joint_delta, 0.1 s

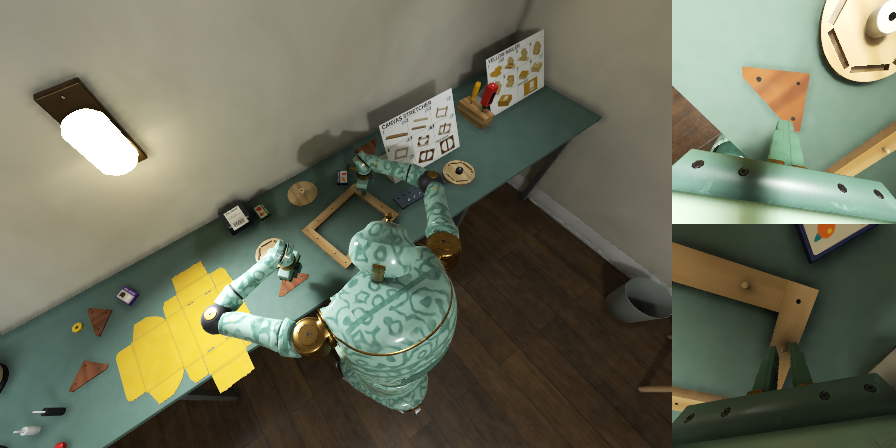R joints 92 41 -83 74 -131 106 -43, 611 -293 825, 0 0 -100, 68 -73 0, 16. L joints 98 50 -91 128 -130 107 86, 415 189 855, 0 1 -100, 68 -74 -1, 0. Torso joints 221. Base. Camera -107 198 1999, 47 -21 -86, -53 -84 -9

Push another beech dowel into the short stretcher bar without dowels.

R507500498500502507496500 L500500500499500500500500 B500500500
